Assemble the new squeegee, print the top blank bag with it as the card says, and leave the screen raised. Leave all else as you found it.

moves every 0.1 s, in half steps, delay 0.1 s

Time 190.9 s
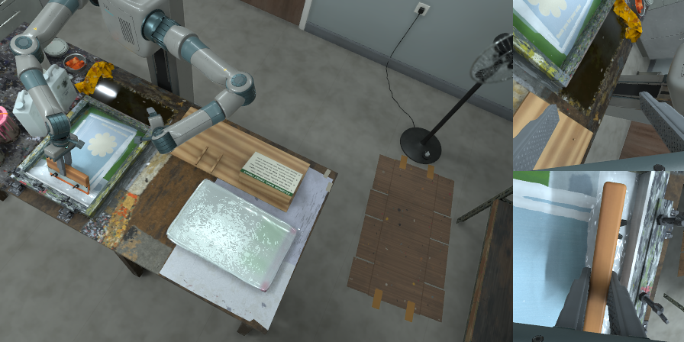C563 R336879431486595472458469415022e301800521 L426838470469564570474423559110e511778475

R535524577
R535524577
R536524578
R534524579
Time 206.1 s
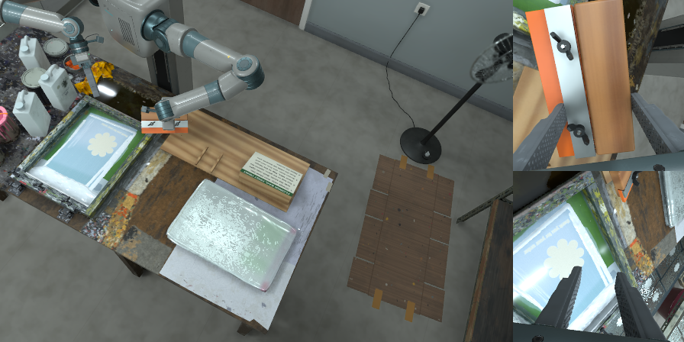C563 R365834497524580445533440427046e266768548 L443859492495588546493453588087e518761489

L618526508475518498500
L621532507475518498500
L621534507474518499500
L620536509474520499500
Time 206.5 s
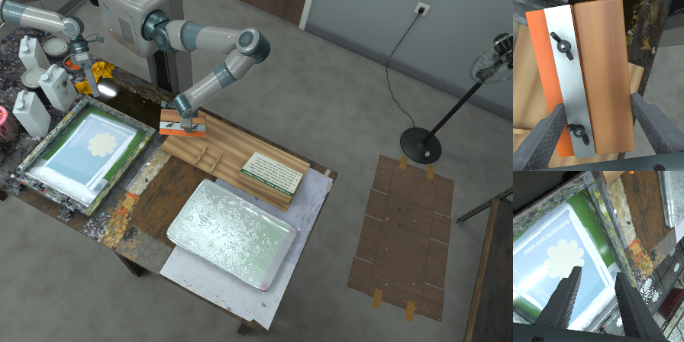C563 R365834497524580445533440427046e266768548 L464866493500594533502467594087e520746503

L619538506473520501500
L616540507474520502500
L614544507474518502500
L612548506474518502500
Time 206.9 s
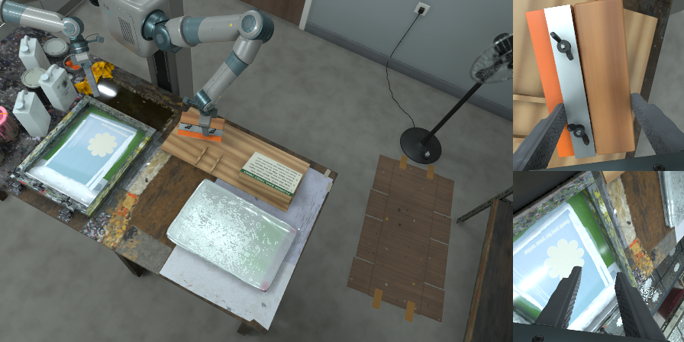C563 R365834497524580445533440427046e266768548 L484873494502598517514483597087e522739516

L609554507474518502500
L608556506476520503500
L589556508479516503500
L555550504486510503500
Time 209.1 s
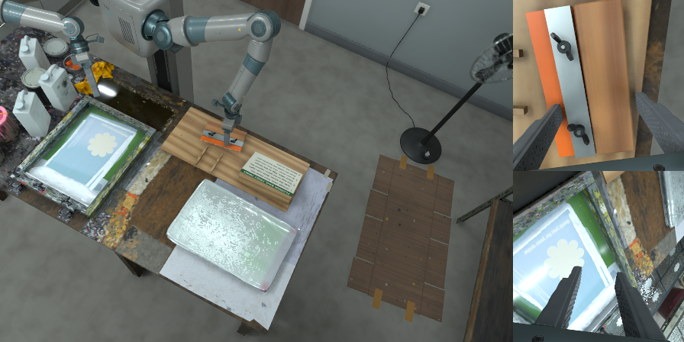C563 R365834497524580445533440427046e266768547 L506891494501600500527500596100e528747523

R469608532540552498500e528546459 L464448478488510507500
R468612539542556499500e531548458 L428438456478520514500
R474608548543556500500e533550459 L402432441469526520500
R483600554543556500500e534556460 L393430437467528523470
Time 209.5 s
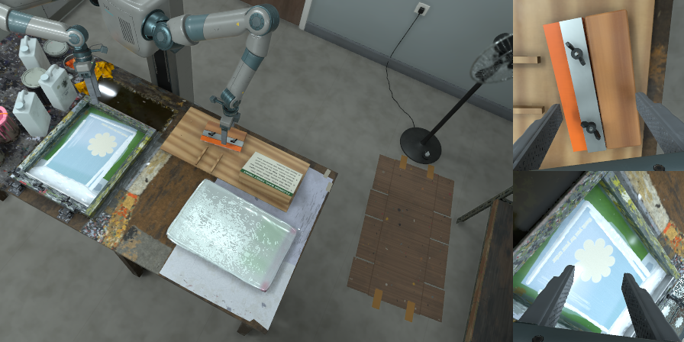C563 R360852502511591460508459409065e271777541 L499883490496600493533508594100e526740529

R491596559544556499500e531556465 L390430437469528525500
R499590562544556499500e529562469 L390432437468530526500
R506584565543556500500 L387438435469530527500e497496501
R511580566542554499500 L383448434470530530500e501506481
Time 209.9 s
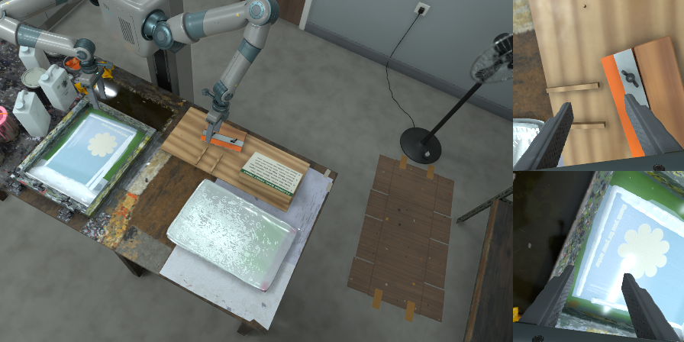C563 R358869512502599484475485404065e276787535 L480871478479595477546531583070e526738533

R512590547529538500500 L378462434472532534500e504520455
R506604526 L377476435472532537500
R502594511 L381482436475532536500
R499572504 L385486441478530536500
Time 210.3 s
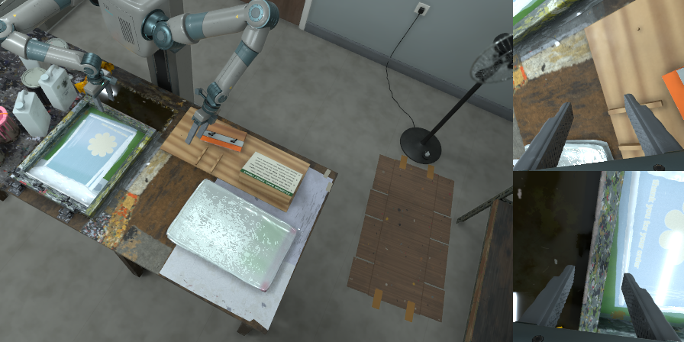C563 R360885519500600500456500410065e279800532 L459865466456584468552553567070e526742524

R499546502 L386490444481530538500
R497532501498500499460 L379492444482530541500
R502516501498500499460 L377494443485532543500
R501506503498500499472 L375496441487532544500
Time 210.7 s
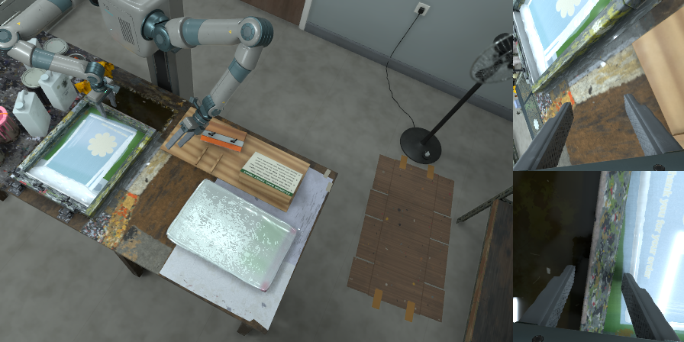C563 R360894519500600500456500410035e279806533 L439863456434568470549571551070e520747503

R501488503501500498500 L377500443488532545500
R501464503507500497500 L376502444491532545500
R501438503512500493500 L384502447492532543500
R500420500515500493500 L396500453496528538500
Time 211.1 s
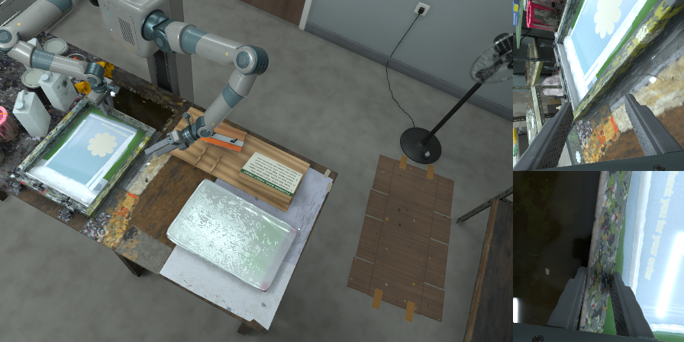C563 R360891519501600502456502410032e278803533 L417863445413546481537585537070e518767486

R498414499516500491500 L409502460498524535500
R497398493520500489500 L440502471499516523500
R493378488522500489500
R492370483523500487500
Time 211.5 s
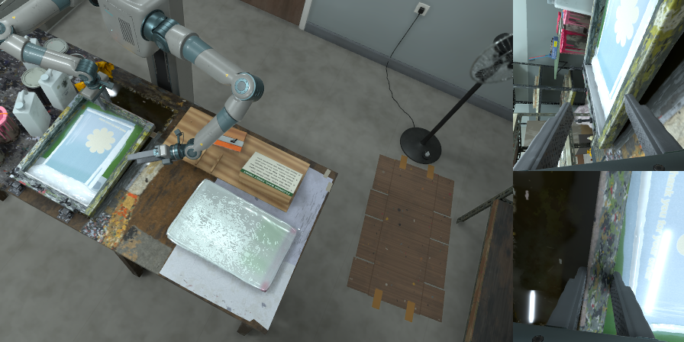C563 R359877518506599513457514411032e275795535 L403864438404529494526591532070e518788481

R490376479523500487500
R490390479520500489500
R490406479518500491500e501458503 L498498503
R493434485512500493500e506470499 L476504503
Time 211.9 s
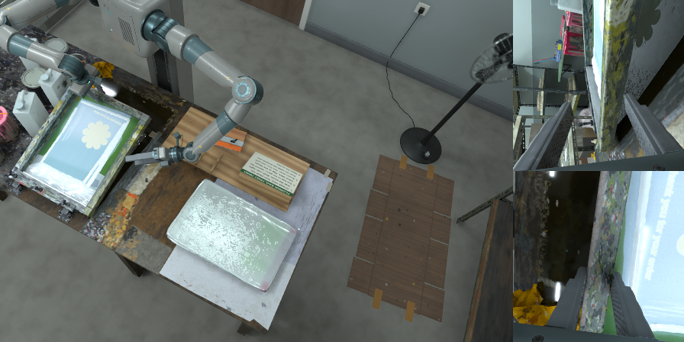C563 R358857514513596527458530414032e274787536 L403864438404528494525592531070e518789482

R497464493 L452512503
L432518500
L427520496
L428516495499498502500
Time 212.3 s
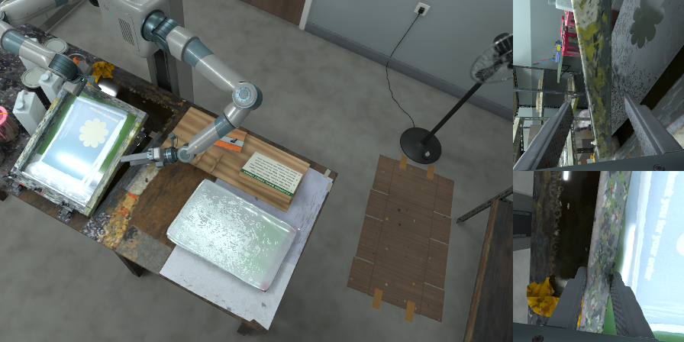C563 R357851513515594530459534415032e274785536 L394867438404529494525591532070e520807484

L436514498
L453510502
L474504502
hold
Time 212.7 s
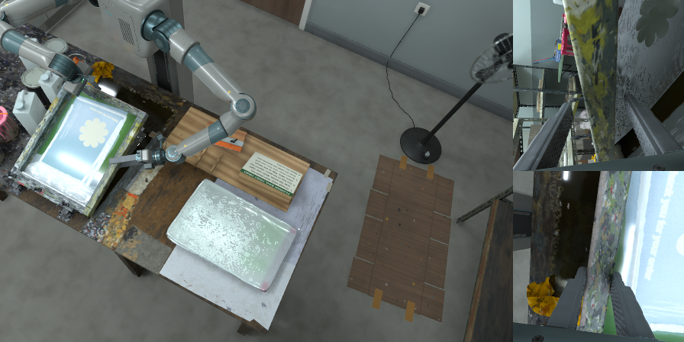C563 R357851513515594530459534415032e274785536 L384869437404528494524592531070e516818482

hold
L502498504
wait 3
L502496504
hold
hold
L502498504500500500475
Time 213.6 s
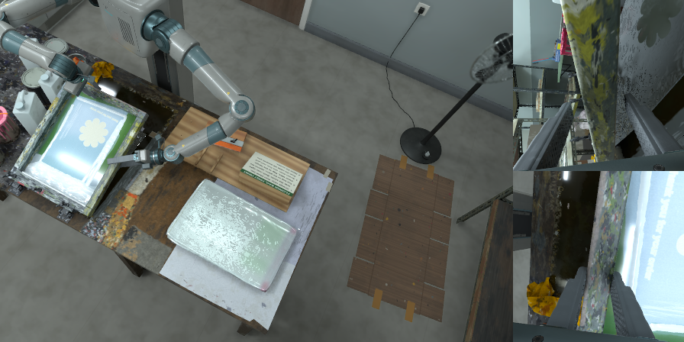C563 R357851513515594530459534415032e274785536 L384869437404528494525592531070e516818482

hold
hold
hold
R502496501498500499533
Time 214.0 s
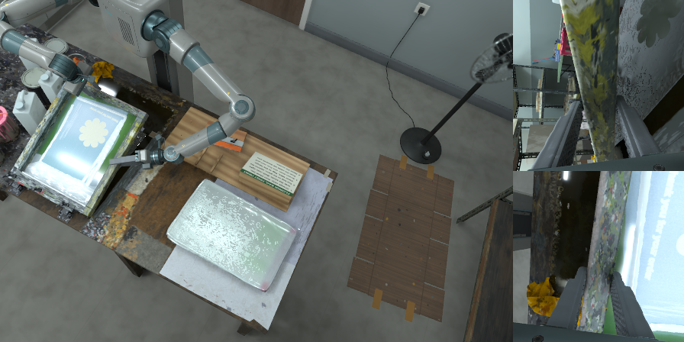C563 R357851513515594530459534415032e274785536 L384869437404528494525592532045e516818482

hold
hold
hold
hold
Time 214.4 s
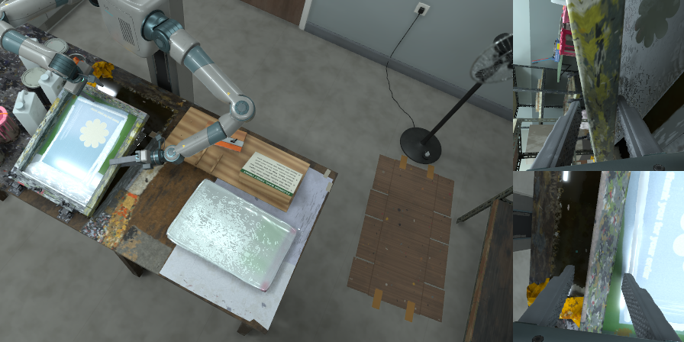C563 R357850512515594530459533415065e274785536 L384870437404528493525592532047e516819482

R496476499
R491442492
R494424505
R502436536
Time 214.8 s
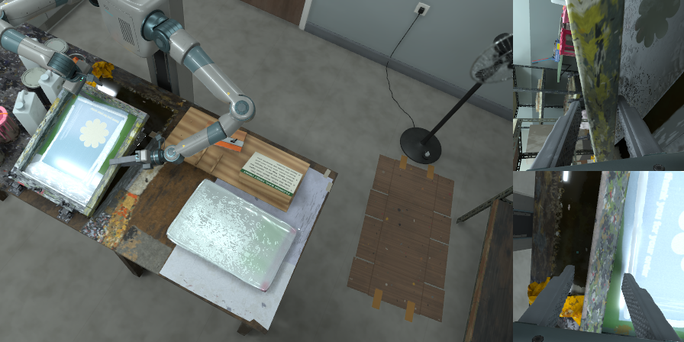C563 R356845511515594530459533415065e274780537 L384870437404528494525592531047e516819482

R514460575
R523480601
R529490617502500501500 L498480496504500501500
R530496622 L493464488513502499500
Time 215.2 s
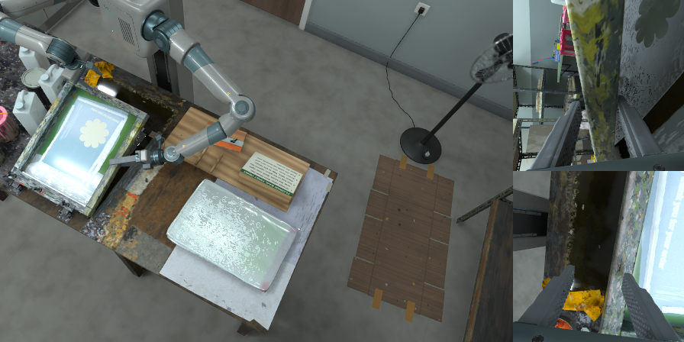C563 R359838523515594529459533415065e272776540 L384870437404528494525592531047e516819482

R526488622e492476512 L487446477521504497500
R516478618 L482434463527504496500
R502458608 L476424450531502497500
R488442599 L470418438538502497500
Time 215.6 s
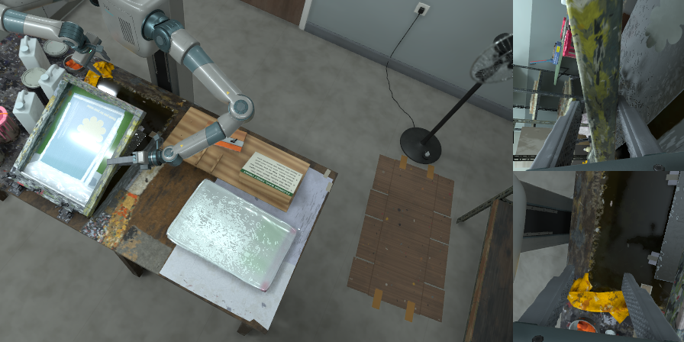C563 R363836544514595529459533415065e270771543 L382862434404529500527587542047e513815478

R484442574 L465418430543500498500
R488462545 L461420422546498497500
L459428419546496497500
L458436413544496499500
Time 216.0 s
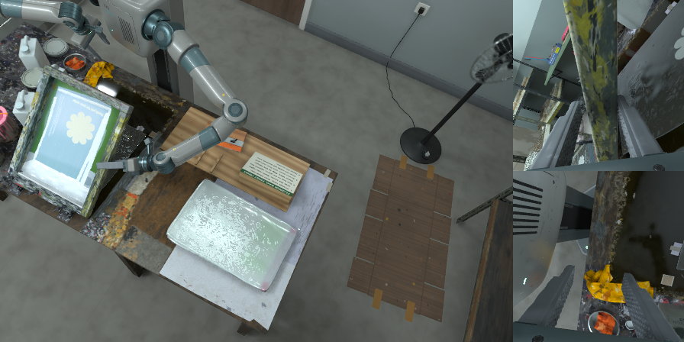C563 R361828555514595529459533415065e267765547 L377849423405530508528573562047e504817470

L454446411544494499500
R499500502501500498505 L452452407544490499500
R512508482494512498500 L451464408544488496500
R533520452485530497500 L452472407544486496500
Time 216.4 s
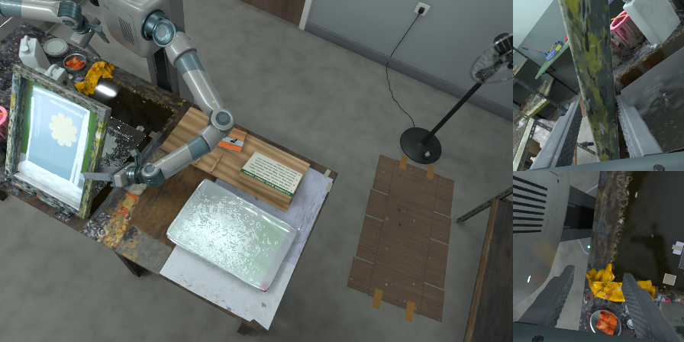C563 R361828555515594530459534415070e267766547 L370841408405528515528554580046e489820460

R546530425478546497500 L452486407544484496500
R549532407473554496500 L452494407543482493503
R539532401472556498500e515478493 L453506410541480489500
R527528400471558500500e516474494 L452512414540478488500
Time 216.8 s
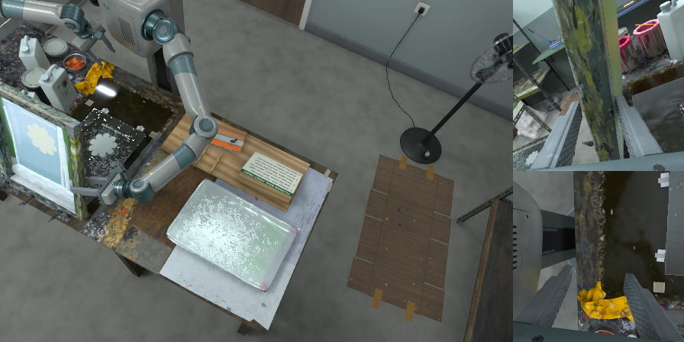C563 R368833542522597514438524425070e271763545 L363838392405527516524530592050e472820452

R514526401471558500500e522470496 L454520418539476485500
R504524401470558501500 L458524423537476484500
R492522402471556504500 L464524432535478485500
R481518407471556507500 L470524445529482486503
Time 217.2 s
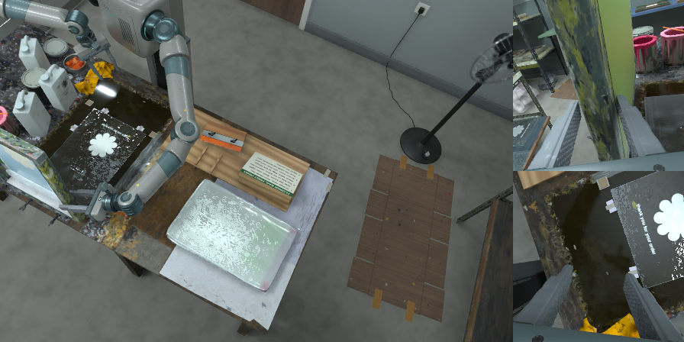C563 R371838524521597491416514448070e275758544 L355842378406532511513506599049e454817447

R468514413472558510500 L478520461522486489500
R460512420472558512500 L485514475516490491523
R466508440478546511500 L492510490510494492500
R479502466 L498500496
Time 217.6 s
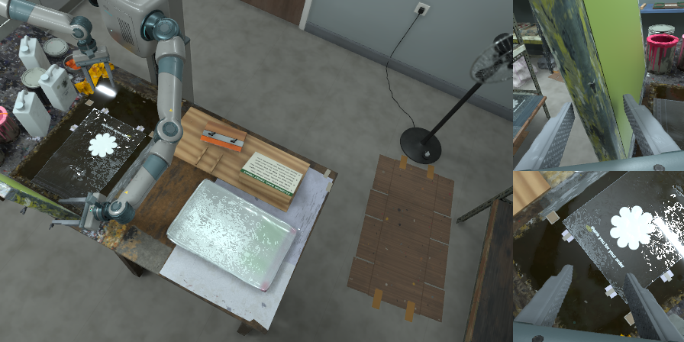C563 R366841509509595470403502477070e280754542 L351846370407536508505492600075e443815445

L519490501
R496498499 L550478501
L579466498
L592460497
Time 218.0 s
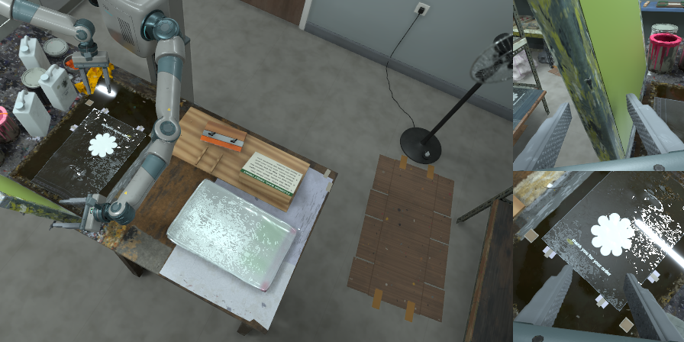C563 R364841506505594466401499485070e281753541 L356844369408538508504490599075e447813445

L594466504
L593478513
L593490520
L593496523
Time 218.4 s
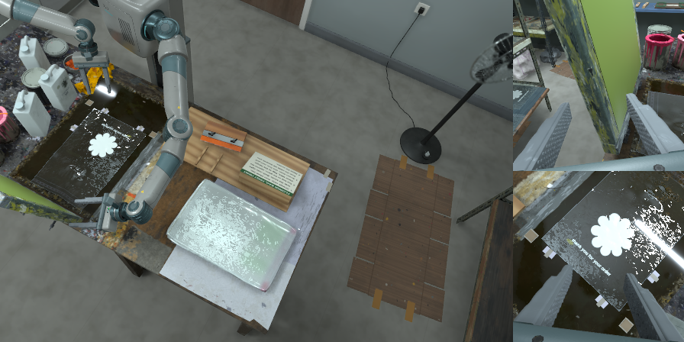C563 R364841506505594466401499484070e281753541 L372839369408538507504490599075e460812447

L595496524
L593496523
L574496519
L543496512
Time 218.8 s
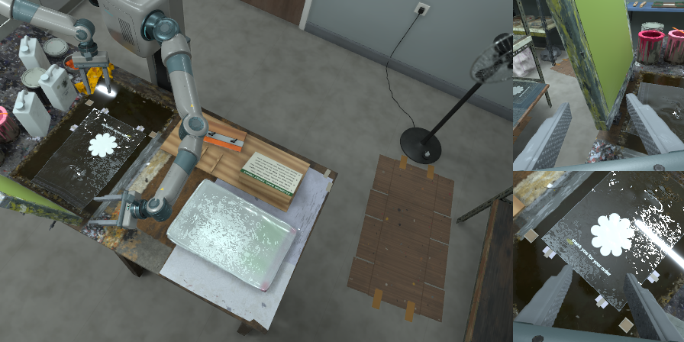C563 R364841506505594466401499484070e281753541 L388839373408538507504490599075e473812451

hold
L501498506
hold
hold
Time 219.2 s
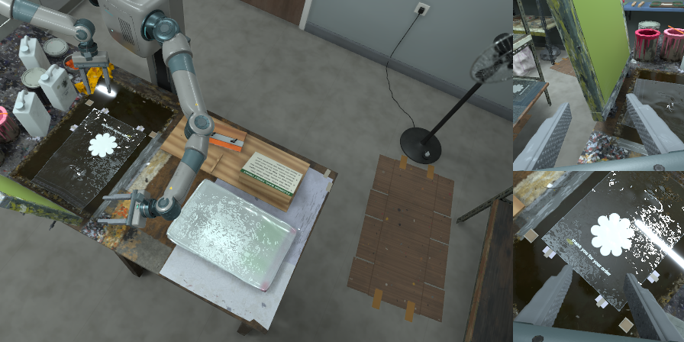C563 R364841506505594466401499484070e281753541 L392839373408538508504490599075e474812452

hold
L499496504
hold
hold
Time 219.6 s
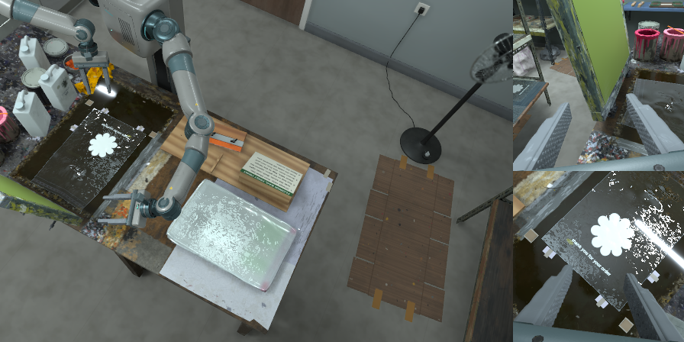C563 R364841506505594466401499484070e281753541 L392839373408538508504490599075e474812452

hold
hold
hold
hold
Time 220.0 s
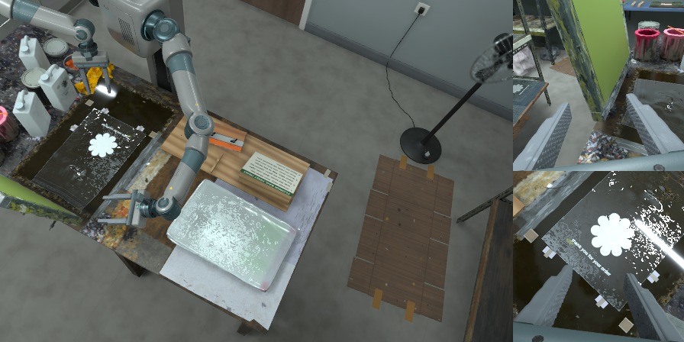C563 R364841506505594466401499484070e281753541 L392839373408538508504490599075e474812452

hold
hold
hold
hold
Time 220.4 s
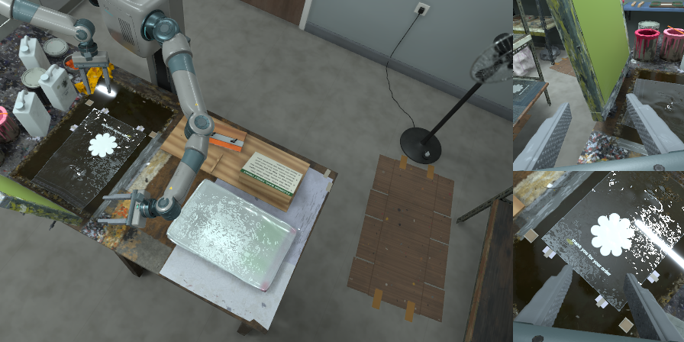C563 R364841506505594466401499484070e281753541 L392839373408538508504490599075e474812452

done
